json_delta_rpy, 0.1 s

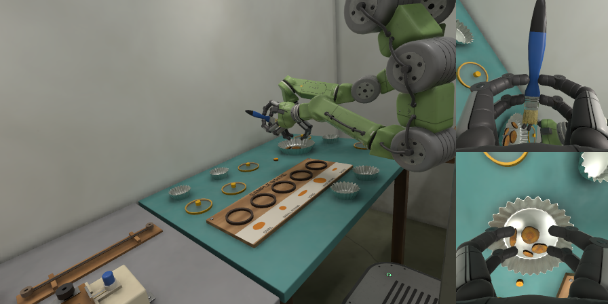R 545 -107 51, 0 -12 -99, -97 -23 3, 49, tips 18 -33 132, 18 32 131, -18 31 131, -18 -32 131. L 512 137 206, 98 -2 -18, 15 -44 89, 10, tips 18 15 130, 18 -11 130, -18 -18 130, -18 19 130. Base. Camera -169 890 413, 75 -59 -30, -65 -74 -15

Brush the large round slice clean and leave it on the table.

{"right": {"position": {"x": -1.2, "y": -2.8, "z": -1.3}, "rotation": {"roll": -2.4, "pitch": -1.1, "yaw": -4.7}}, "left": {"grip": 0.00}}
